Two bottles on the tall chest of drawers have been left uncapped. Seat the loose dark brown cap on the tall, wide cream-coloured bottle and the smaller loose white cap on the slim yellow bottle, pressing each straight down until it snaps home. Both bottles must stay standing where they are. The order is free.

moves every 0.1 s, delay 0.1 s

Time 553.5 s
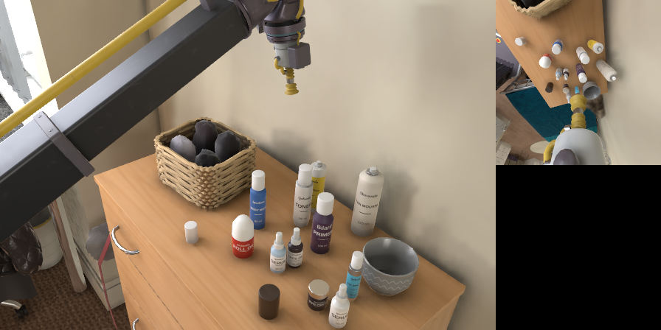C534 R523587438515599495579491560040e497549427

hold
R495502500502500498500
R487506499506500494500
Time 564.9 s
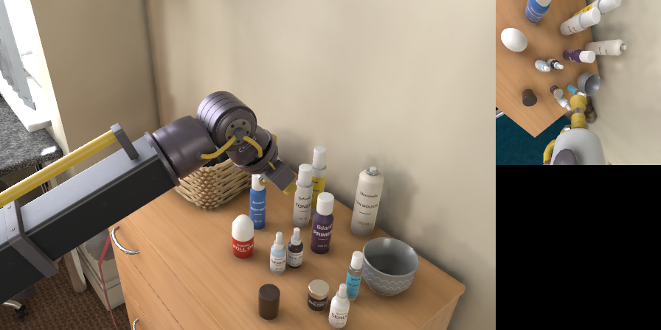C534 R520615401551582526569443546040e475584378

R487531467490500516500
R490539474491500517500
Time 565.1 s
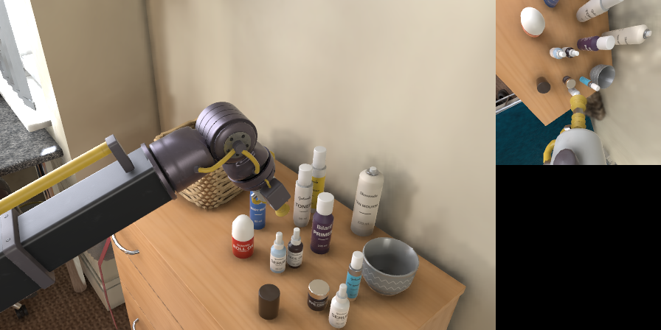C534 R516620393542589520574454549040e475585373

R492543481491500518500
R496541490491500519500
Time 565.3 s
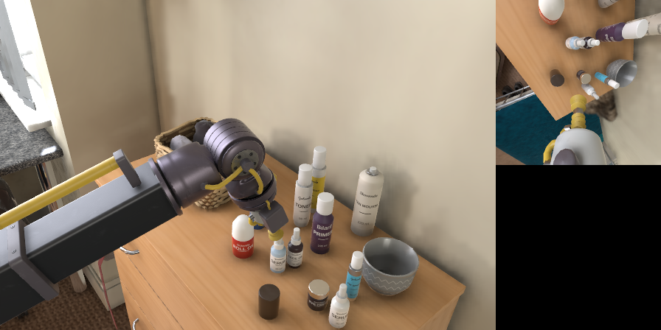C534 R514628387530594514579467552040e478590370

R498535495492500518500
R499526498493500515500
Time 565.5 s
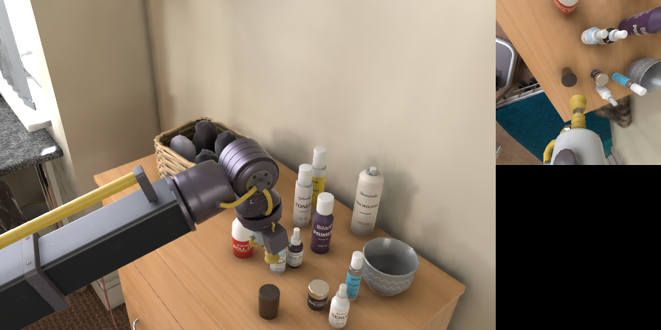C534 R513637384517598508583482553040e483596371

R500518499495500511500
R500509500497500506500
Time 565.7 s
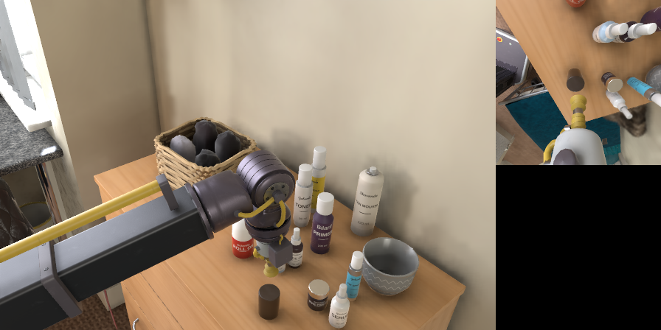C534 R513643384505600503584494554040e488601372

hold
hold
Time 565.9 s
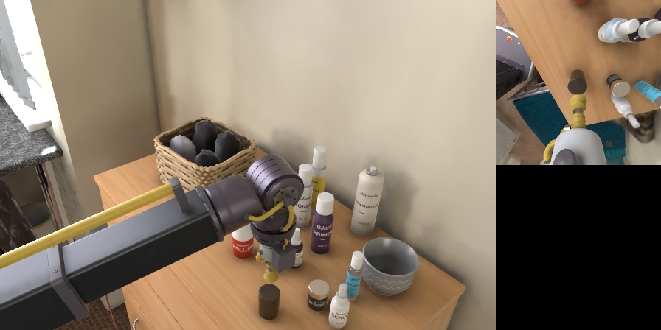C534 R513646384500600500584500554040e490603373

hold
R500507501
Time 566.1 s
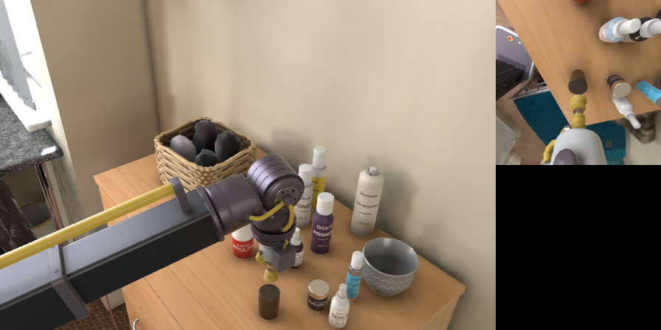C534 R513646383500600500584500554040e490603374

R499513501
R499516501
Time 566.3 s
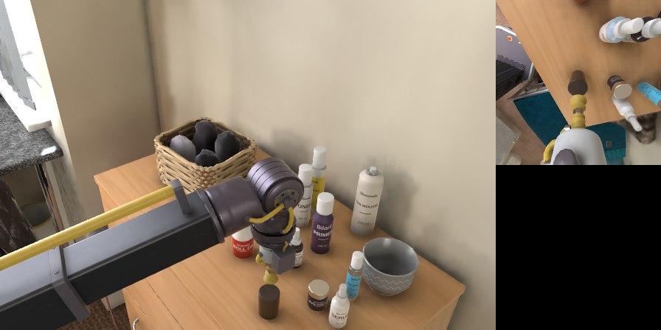C534 R513648384500600500584500554040e490603374

R499517500
R499516500
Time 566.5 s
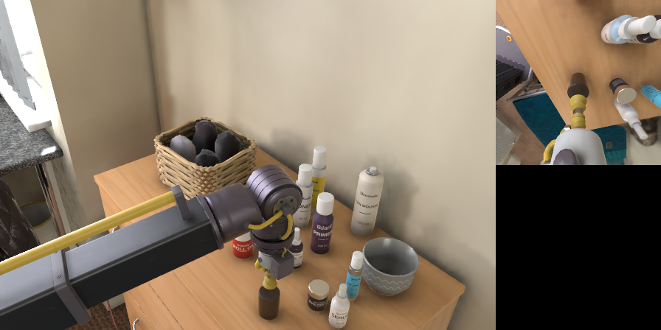C534 R512651384500600500584500554040e490606374

R500511500
R500507500
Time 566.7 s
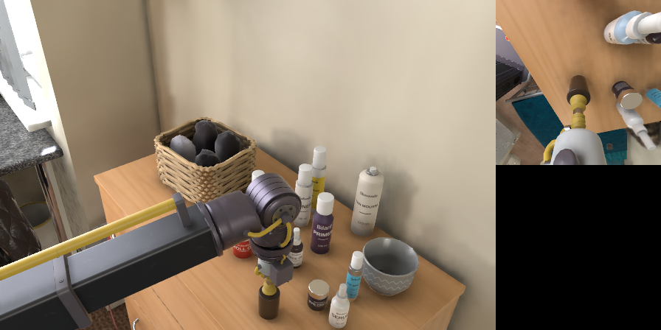C534 R512654384500600500584500554040e490610374

R500505500
hold
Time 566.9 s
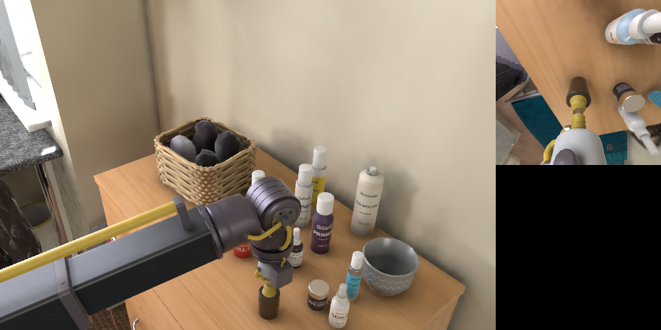C534 R512655384500600500584500554040e490611374

hold
R500501500
hold
R500501500500501500460
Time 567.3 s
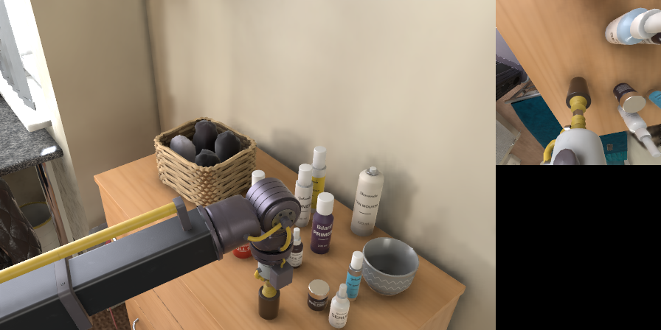C534 R512656384500600500584500554040e490611374

hold
R500501500500500500500
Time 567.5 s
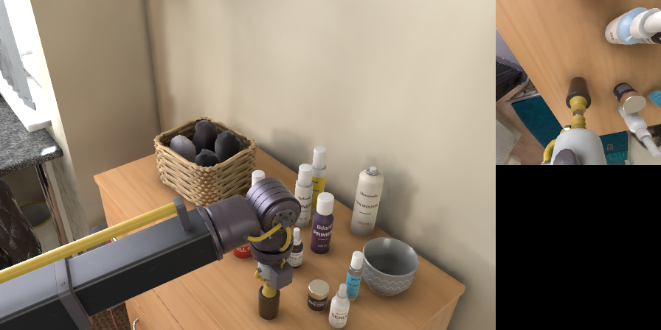C534 R512656384500600500585500553040e490611374

hold
hold
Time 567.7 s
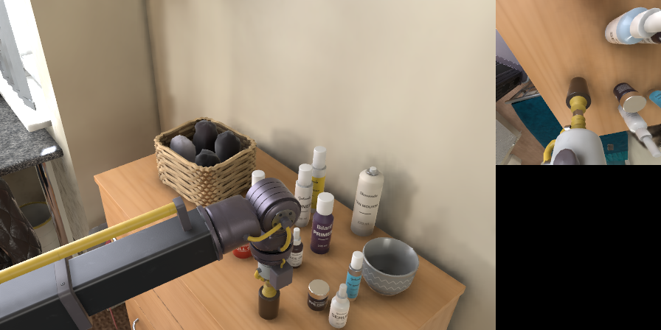C534 R512656384500600500584500554000e490612374

hold
hold
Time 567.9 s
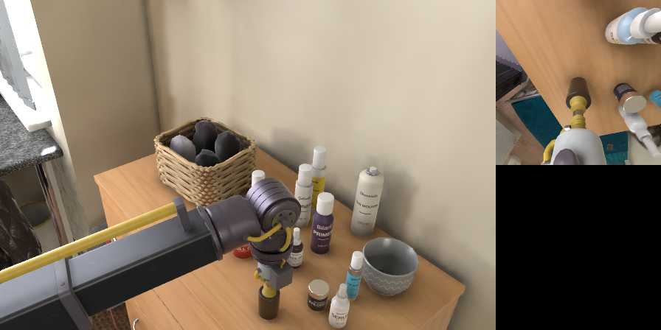C534 R512656384500600500584500554000e490612374

hold
R500486501
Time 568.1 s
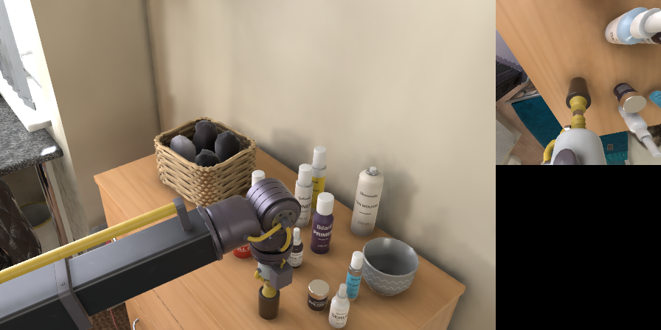C534 R512656384500600500584500554000e490612374

R500471501
R501459501500500499500
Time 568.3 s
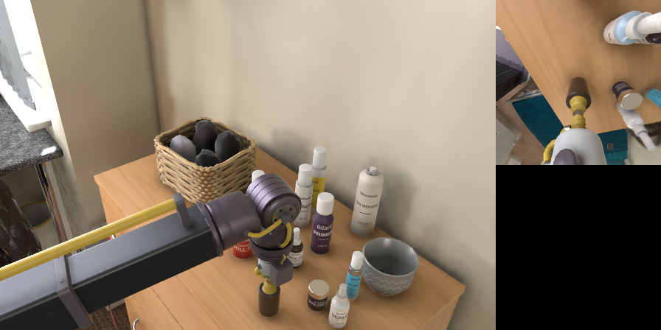C534 R512652384500600500584500554000e490610374

R502454502501500498500
R504451504503500493500
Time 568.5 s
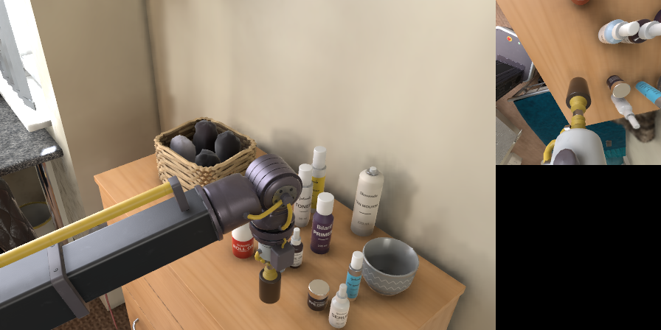C534 R513643384501600500584499554000e490602374

R506452506506500488500
R509454510508500484500
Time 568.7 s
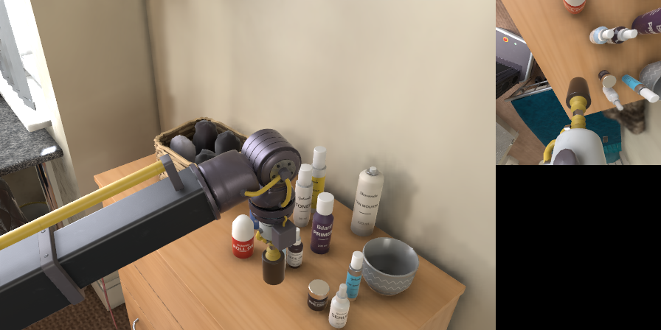C534 R514632385507600503584492553000e489593374

R513455513508500482500
R517460518508500482500
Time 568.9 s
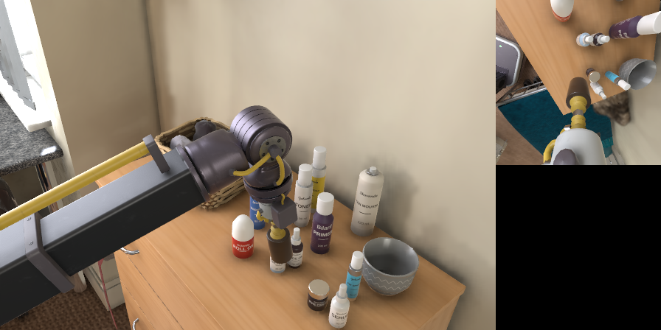C534 R516622387520598509582478553000e486585373

R522464523509500482500
R527472527509500483500
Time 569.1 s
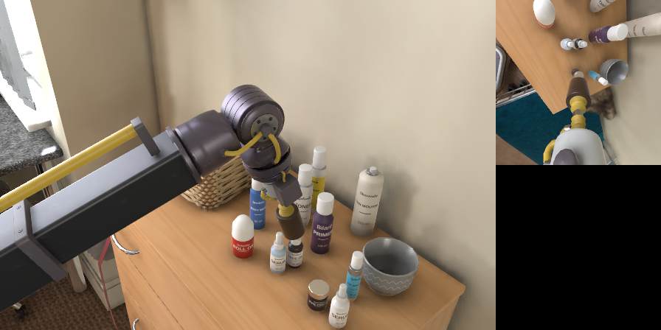C534 R520614392532594515579465551000e483579374

R530478530508500484500
R532485532507500488500
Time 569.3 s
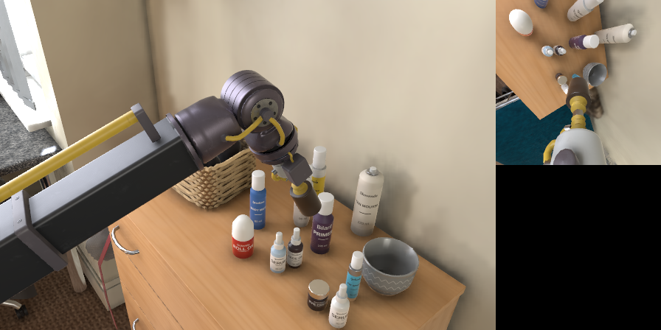C534 R526608398543588521573452548000e483575377

R534490534505499493500
R535494535501499501500
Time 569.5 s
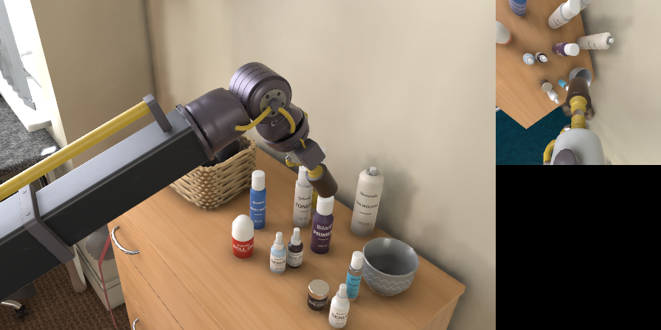C534 R532605405550583525569445546000e486574381

R535497535497500509500
R535499535494500514500
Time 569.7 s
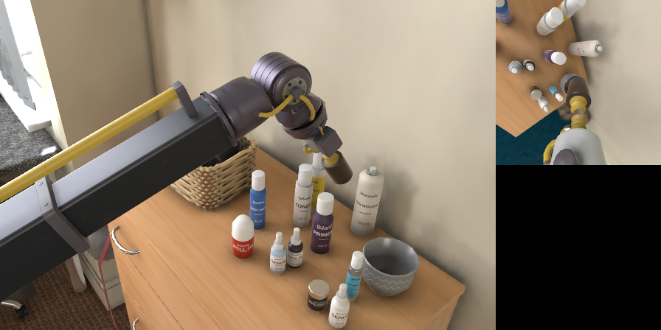C534 R540604412548584525571446547000e494573387

R534501535492500517500
R534502535491500518500
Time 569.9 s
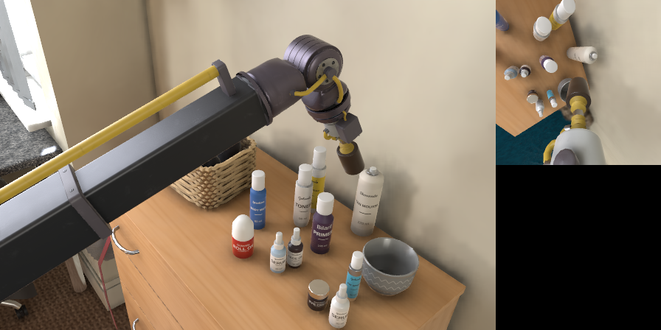C534 R548604419538590520576457549000e505570396

R534503535491500518500
R529503529491500517500
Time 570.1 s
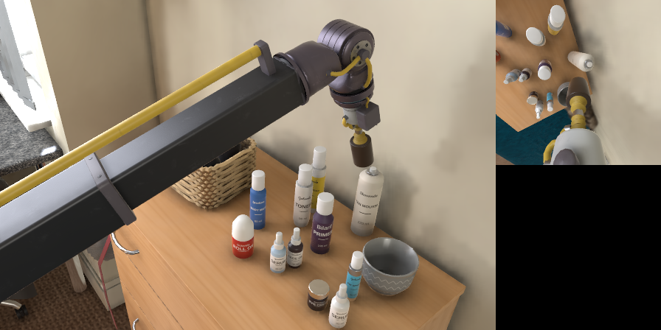C534 R555605427526596514581471551000e519567407

R525502525491500517500
R518502518492500514500
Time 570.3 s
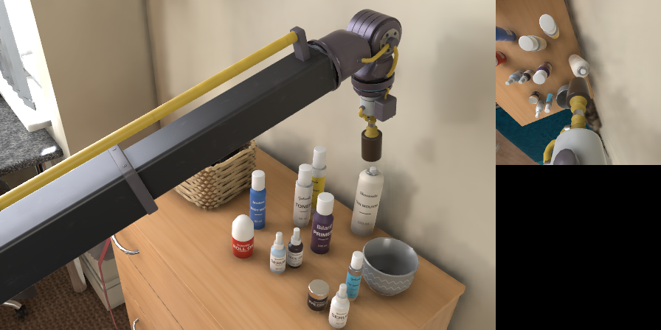C534 R561605433513599507584485553000e531565416

R512502513494500511500
R505501506
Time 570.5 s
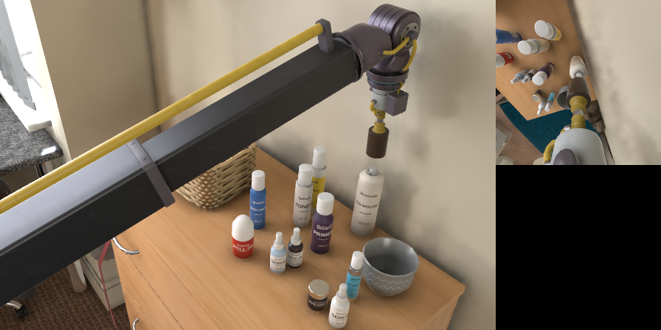C534 R565606437503600502585496553000e541565423

R501500502499500502500
R500499500
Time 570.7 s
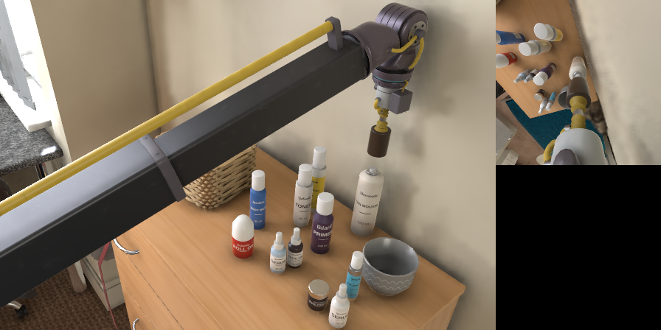C534 R565606438500600500585500553000e545565426

hold
hold
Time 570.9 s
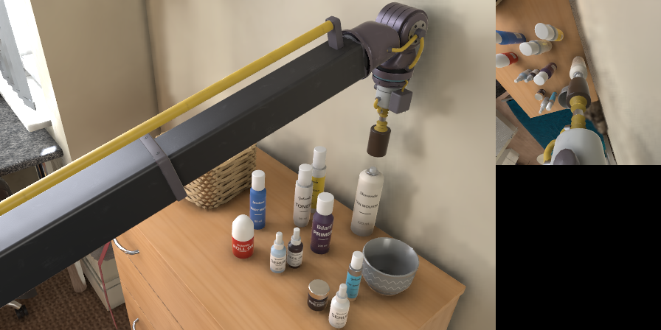C534 R565606438500600500585500553000e545565426

hold
R500508500
R500515500
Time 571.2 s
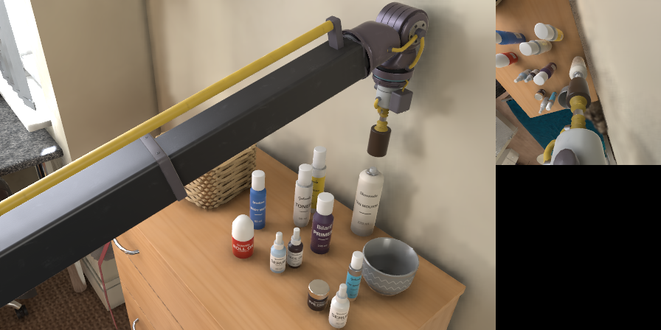C534 R565606438500600500585500553000e545565426

R500519500
R500519500
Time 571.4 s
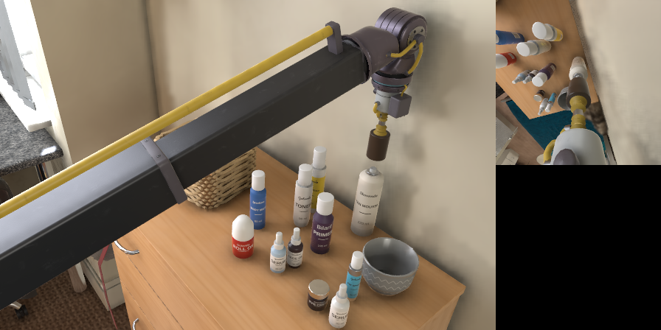C534 R565609438500600500585500553000e545568426

R500517500
R500514500
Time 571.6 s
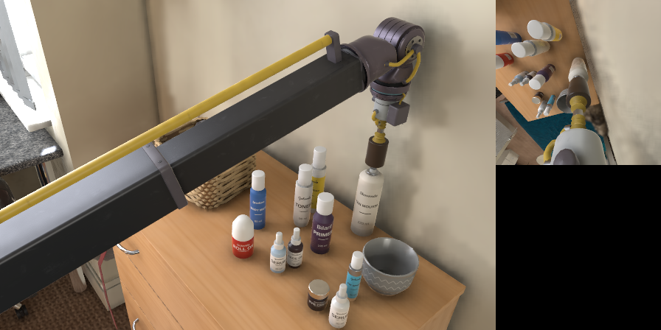C534 R565613438500600500585500553000e545571426

R500510500
R500509500
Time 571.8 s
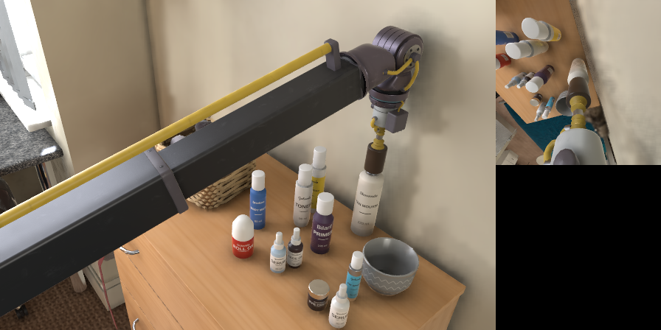C534 R565616438500600500585500553000e545574426

R501509500
R501512500
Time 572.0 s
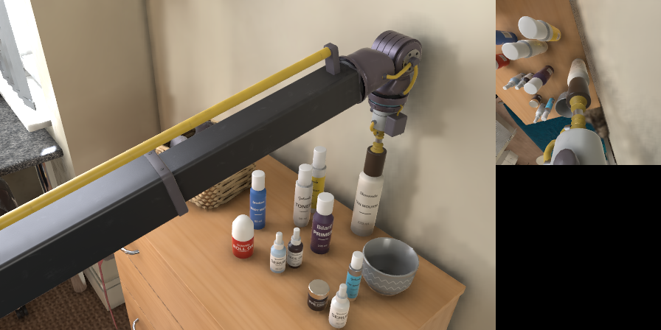C534 R565617438500600500585500553000e545576426

R502515501
R503518501
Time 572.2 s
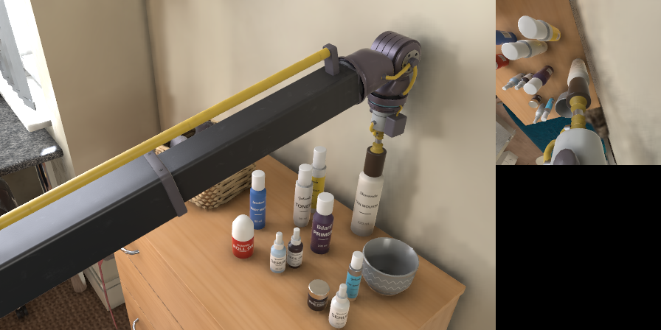C534 R565618438500600500585499553000e545576426

R503518501
R503518501
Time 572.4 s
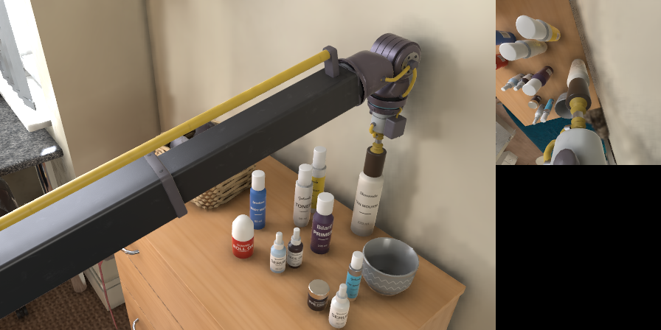C534 R565619438500600500585500553000e545577426

hold
hold
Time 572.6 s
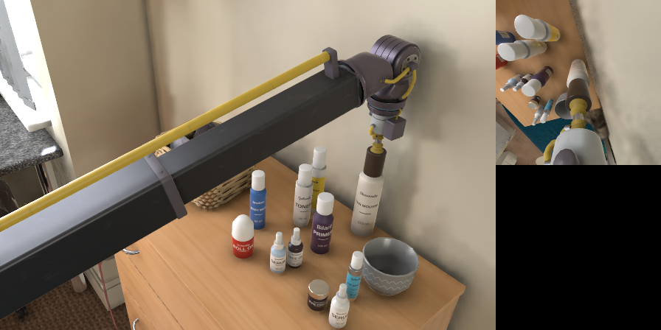C534 R565619438501600500585499553000e545578426

R502513501500499500530
R502510501
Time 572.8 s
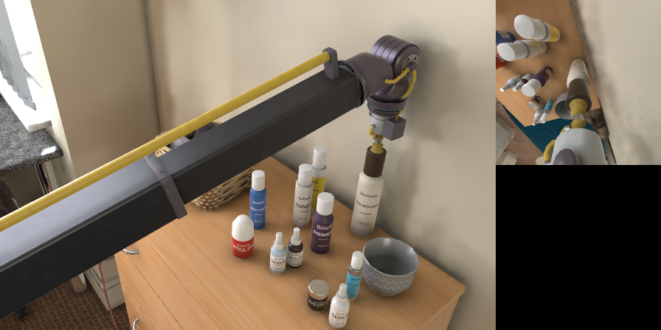C534 R565619438500600500585499553000e545578426

R502506501
R501501500
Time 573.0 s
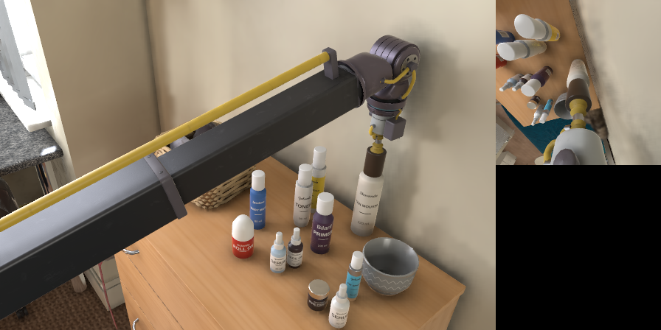C534 R565619438501600501584499554000e545578426

R500495500
R499489499
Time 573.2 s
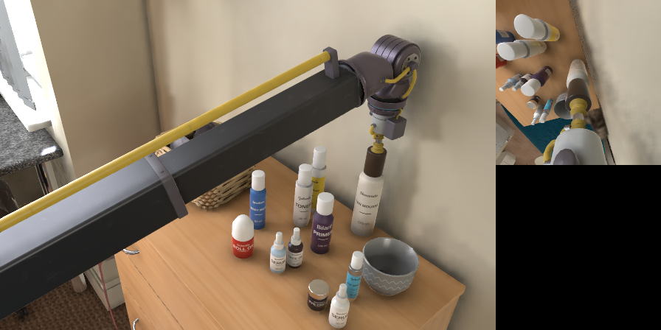C534 R566619438501600500584499554040e545577426

R499484499502500496500
R500481500505500491500
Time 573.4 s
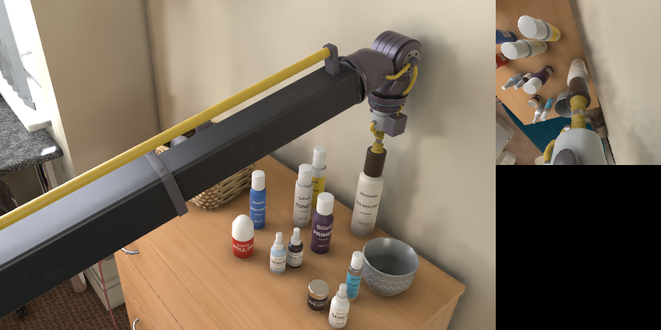C534 R565617438501600500584499554040e544575425

R498477499508500486500
R497475499509500484500
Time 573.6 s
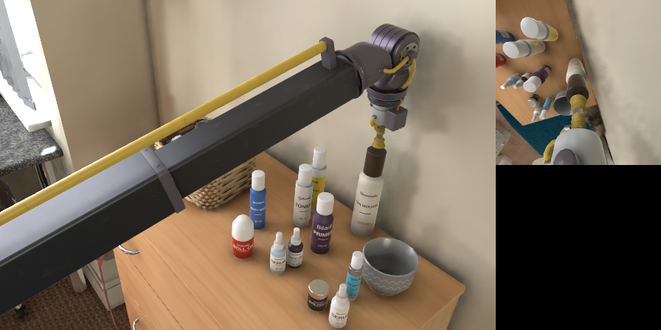C534 R566613438507600504584492554040e541571424

R496475498510500483500
R495474497510500483500
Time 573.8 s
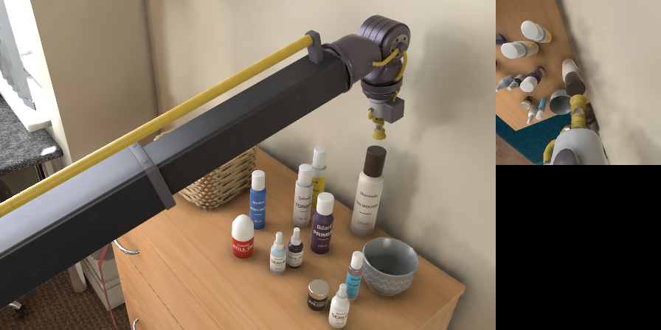C534 R565608437518598510582479553040e535568420

R492475495510500483500
R489476494510500483500
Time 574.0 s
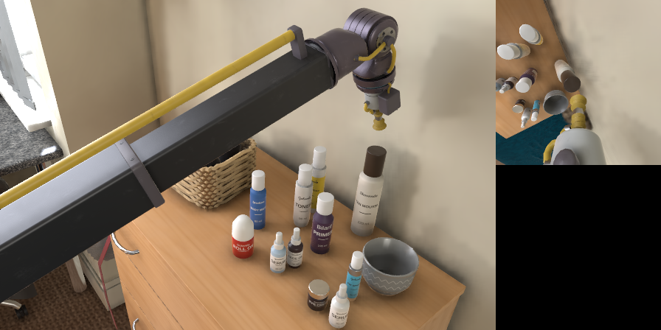C534 R564602437530594517579465551040e529565417

R485480491510500483500
R482485490510500483500
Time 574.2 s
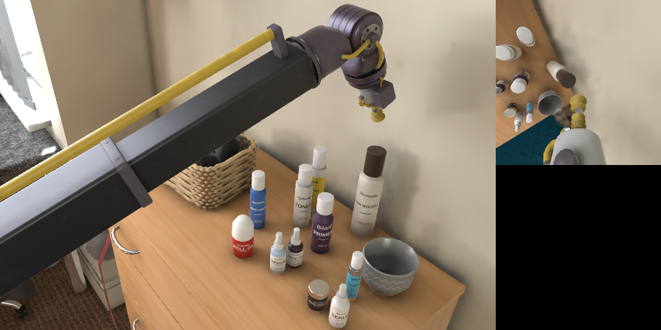C534 R562597436542588524573452548040e521563412

R484491491508500486500
R487496493506500489500
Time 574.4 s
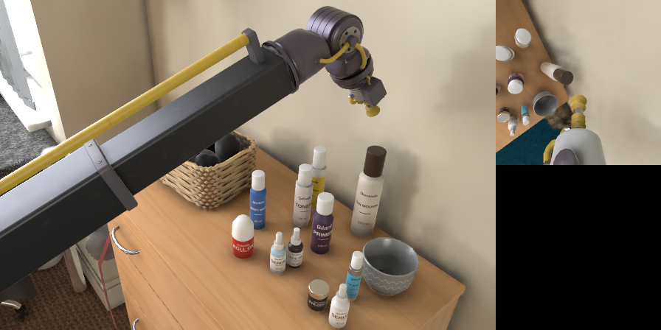C534 R558593433552580530567440544040e513564407

R494499496
R498500499501500498500
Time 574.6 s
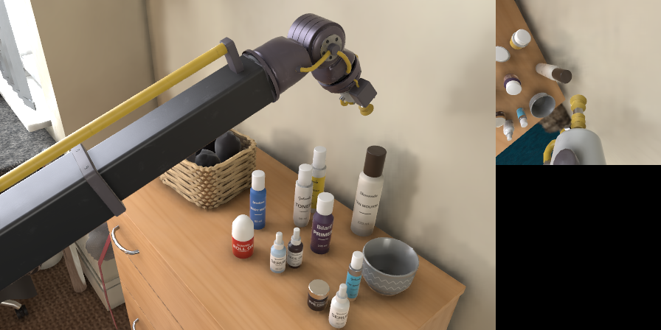C534 R555592432559574534561432541040e507566404

hold
hold
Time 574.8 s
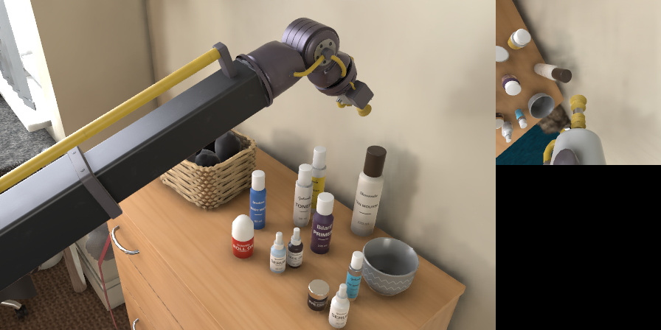C534 R555592431560572534560431540040e505566403

hold
hold
